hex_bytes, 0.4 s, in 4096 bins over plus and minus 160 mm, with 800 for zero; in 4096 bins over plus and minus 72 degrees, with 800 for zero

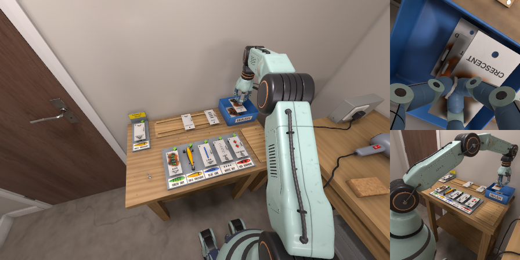R 256 522 648, 2 100 0, -97 2 -24, 1, tips 0 -11 146, 6 4 146, -6 4 145. Base. Head -16 50. Camera 621, 0 77 64, 100 0 0

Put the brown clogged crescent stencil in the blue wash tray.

7F986FA49800800800FFF800800800800800800800800800800800800800800
